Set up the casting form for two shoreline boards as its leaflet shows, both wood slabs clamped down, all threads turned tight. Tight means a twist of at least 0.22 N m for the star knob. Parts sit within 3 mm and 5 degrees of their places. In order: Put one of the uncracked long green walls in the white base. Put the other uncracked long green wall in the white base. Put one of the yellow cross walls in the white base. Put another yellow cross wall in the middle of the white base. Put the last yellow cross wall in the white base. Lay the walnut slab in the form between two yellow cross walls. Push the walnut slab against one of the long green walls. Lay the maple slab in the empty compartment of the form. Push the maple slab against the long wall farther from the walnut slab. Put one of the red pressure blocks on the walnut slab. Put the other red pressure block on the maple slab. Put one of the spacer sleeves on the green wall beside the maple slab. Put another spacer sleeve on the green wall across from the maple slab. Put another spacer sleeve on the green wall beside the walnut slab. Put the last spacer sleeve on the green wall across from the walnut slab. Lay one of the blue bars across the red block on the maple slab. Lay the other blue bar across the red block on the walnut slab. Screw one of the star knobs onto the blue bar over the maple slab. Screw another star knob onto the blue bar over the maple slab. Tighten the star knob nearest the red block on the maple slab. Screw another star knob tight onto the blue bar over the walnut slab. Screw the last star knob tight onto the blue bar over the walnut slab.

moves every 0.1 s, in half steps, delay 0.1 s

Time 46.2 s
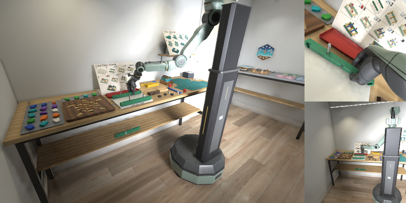C523 R459614568502599487443512581022t520533648i531574650m508574649r487551568e563542572

R500478500t500495500r500498507
R500454500t500498500r500497508
R502426502t500501500r500498508
R503408507t500502500
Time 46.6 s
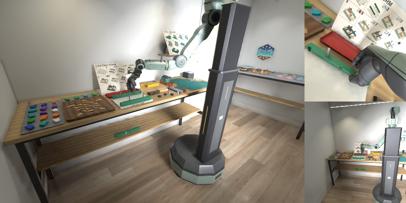C523 R459604568501599487443512581033t520529648i531581650m508581649r487548576e564543572

R513422536502500500500r500500503
R523448567504500499500r500500502
R532480590504500499500
R536504601506502501500
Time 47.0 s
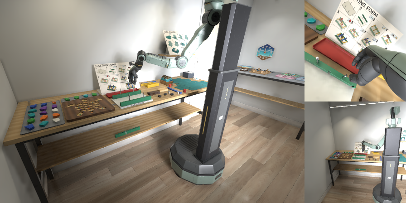C523 R464591581501599489442510581031t520531648i531581650m508581649r487548579e568547577

R536516603506502501500
R536516601506502501500
R536514601506502501500
R534514601506500501500
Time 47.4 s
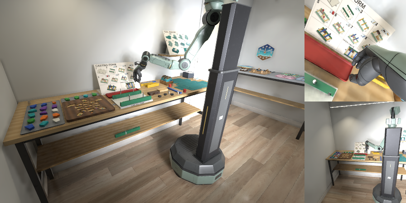C523 R471594601500600493443506582031t520531648i531581650m508581649r487548580e575551583

R536514601506500501500
R536514599507502503500
R536514599507502503500
R536514599506502501500
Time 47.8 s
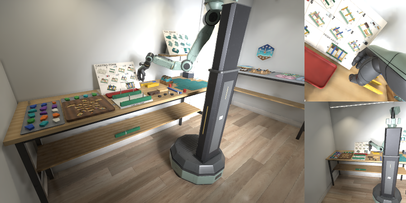C523 R479598623499600497444502583031t520531648i531581650m508581649r487548580e583554590

R536514601506502501500
R536516599506502501500
R535520597506502501500
R532524590507502503500
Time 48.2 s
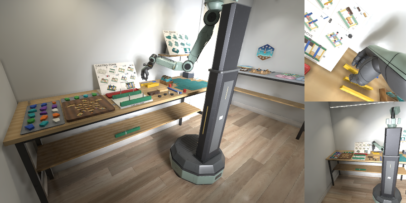C523 R486601646498600501445499583031t520531648i531581650m508581649r487548580e588556596

R522532559506500501500
R512536528
R504524509
R500510502
